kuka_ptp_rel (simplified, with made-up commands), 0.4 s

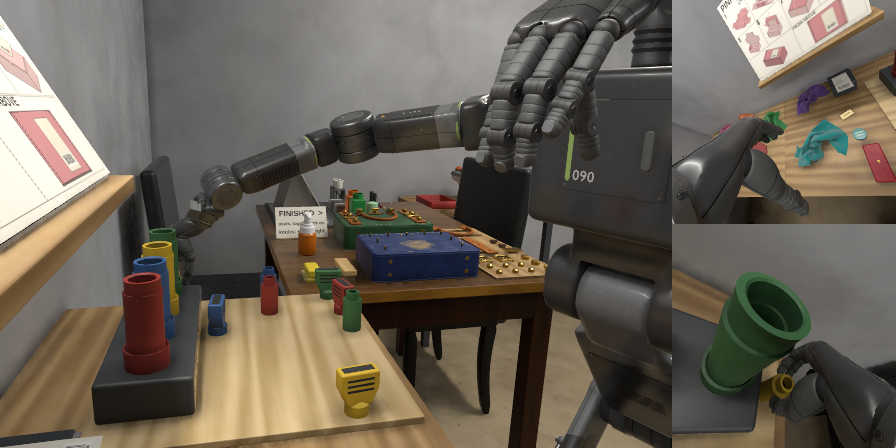R joints 75 63 -95 54 68 -40 47, 543 -632 74, 0 0 -100, 77 -64 0, 33, tips 15 21 124, 23 70 125, 6 69 126, -10 40 66, -21 39 60. L joints 98 42 -64 110 71 -102 61, 467 160 406, 0 0 -100, -100 0 0, 96, tips 15 12 123, 21 -106 124, 4 -106 125, -13 -107 122, -28 -104 102. Torso joints 338. Base. Camera 821 406 434, -54 -81 -22, -84 55 2

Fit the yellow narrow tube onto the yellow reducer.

R: PTP_REL {A1 0.79, A2 0.54, A3 0.20, A4 0.84, A5 -0.17, A6 -0.94, A7 -0.14}
R: GRIP(14.9)
R: SET_thumb({thumb_x 1.0, thumb_y 14.9, thumb_z -3.6})
R: SET_index({index_x -0.9, index_y -5.4, index_z -0.8})
R: SET_middle({middle_x 0.0, middle_y -7.4, middle_z -2.5})
R: SET_ring({ring_x 0.0, ring_y 0.3, ring_z -1.3})
R: SET_little({little_x -0.3, little_y 1.1, little_z -2.1})
